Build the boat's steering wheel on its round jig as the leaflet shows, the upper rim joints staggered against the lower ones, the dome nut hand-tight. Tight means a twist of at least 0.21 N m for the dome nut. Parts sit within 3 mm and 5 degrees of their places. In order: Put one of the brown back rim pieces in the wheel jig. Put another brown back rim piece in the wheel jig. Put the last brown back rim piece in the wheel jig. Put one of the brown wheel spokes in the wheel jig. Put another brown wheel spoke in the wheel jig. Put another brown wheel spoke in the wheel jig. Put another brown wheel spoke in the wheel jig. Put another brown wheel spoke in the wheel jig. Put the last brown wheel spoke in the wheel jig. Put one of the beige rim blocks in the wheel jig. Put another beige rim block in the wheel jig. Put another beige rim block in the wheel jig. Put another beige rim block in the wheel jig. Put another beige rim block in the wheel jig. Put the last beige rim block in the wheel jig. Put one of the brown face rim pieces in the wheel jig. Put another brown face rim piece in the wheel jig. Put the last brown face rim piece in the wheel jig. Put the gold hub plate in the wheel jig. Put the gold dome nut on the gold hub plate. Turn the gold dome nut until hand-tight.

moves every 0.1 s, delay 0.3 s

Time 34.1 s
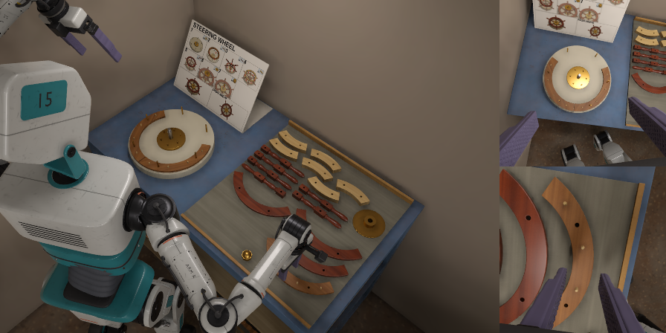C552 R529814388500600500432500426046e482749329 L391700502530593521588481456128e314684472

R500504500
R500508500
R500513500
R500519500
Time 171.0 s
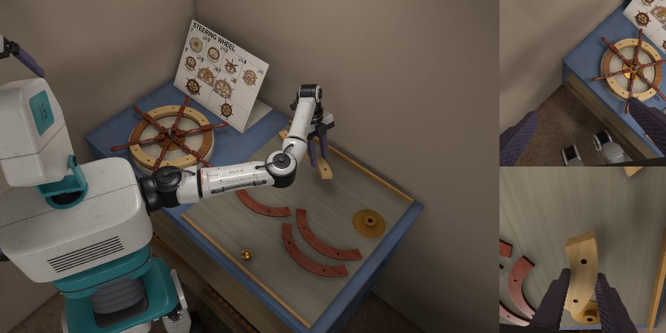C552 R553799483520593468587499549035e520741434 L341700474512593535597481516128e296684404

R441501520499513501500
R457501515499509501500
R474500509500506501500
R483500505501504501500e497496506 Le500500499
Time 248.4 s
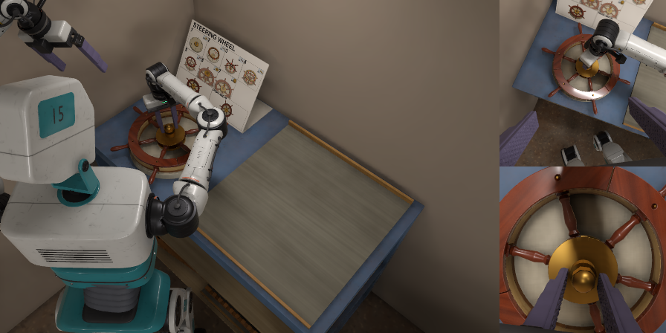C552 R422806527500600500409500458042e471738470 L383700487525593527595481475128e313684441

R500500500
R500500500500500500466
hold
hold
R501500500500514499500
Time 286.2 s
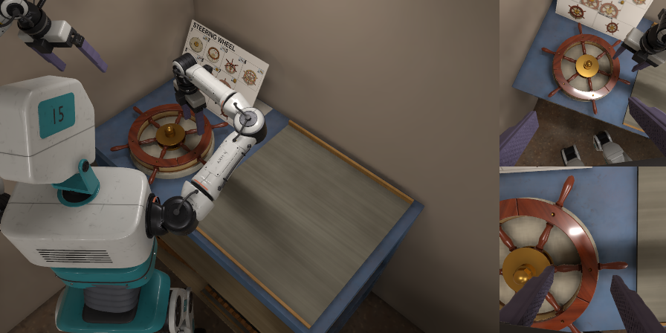C552 R450783509500600500559500419080e499722453 L383700487525593527595481475128e313684441

hold
hold
hold
hold
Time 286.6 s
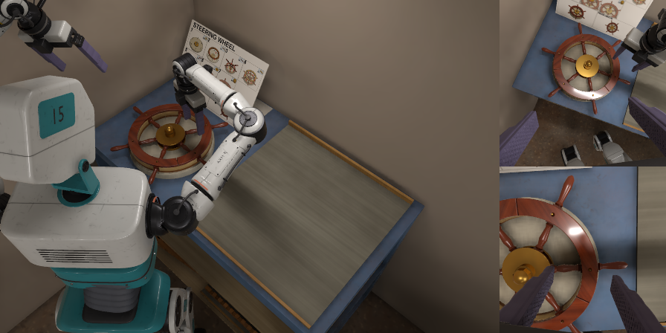C552 R450783509500600500559500419080e499722453 L383700487525593527595481475128e313684441

hold
hold
hold
hold
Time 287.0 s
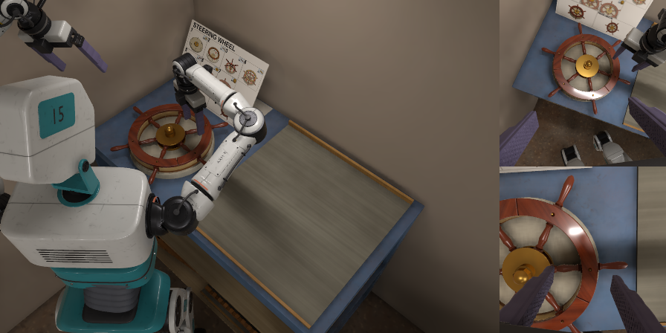C552 R450783509500600500559500419080e499722453 L383700487525593527595481475128e313684441

done
